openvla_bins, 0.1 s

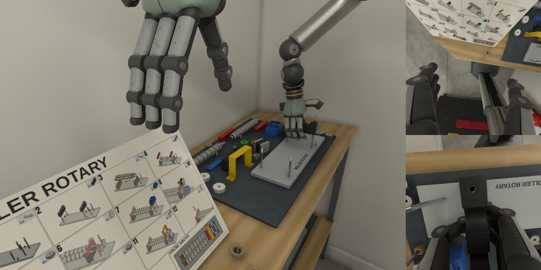R 360 3 911, 20 94 27, -63 33 -70, 0, tips 0 -1 138, 23 4 141, 0 10 144, -23 3 141. L -9 -50 297, 6 90 43, 55 -39 74, 126, tips 0 76 145, 23 -74 147, 0 -74 147, -23 -74 147. Base. Camera 473, -6 -90 -43

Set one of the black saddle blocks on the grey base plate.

128 130 129 128 128 128 28 128 126 127 128 130 128 128 130 128 128 130 128 128 128 127 128 128 128 255 128 128 128 128 128 128 128 128 128 128 128 128 128 128 128
